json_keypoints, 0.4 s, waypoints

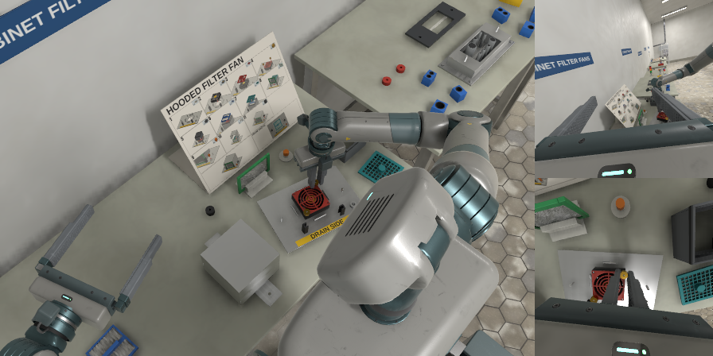R 443 -379 52, 0 0 -100, -39 -92 0, 17. L 478 153 478, 37 -93 -7, -93 -36 -9, 128. Camera 16 247 1273, 37 -37 -85, -72 -70 -1
{"right": {"points": [443.7, -379.5, 172.1, 450.3, -362.4, 52.0, 435.9, -396.4, 52.1]}, "left": {"points": [433.9, 264.6, 487.0, 409.4, 126.7, 471.5, 546.8, 180.1, 485.4]}}

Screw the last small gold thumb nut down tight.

{"right": {"points": [444.8, -380.1, 172.3, 451.3, -355.3, 52.2, 437.6, -405.4, 52.3]}, "left": {"points": [434.0, 264.2, 486.9, 409.6, 126.2, 471.5, 546.9, 179.8, 485.4]}}
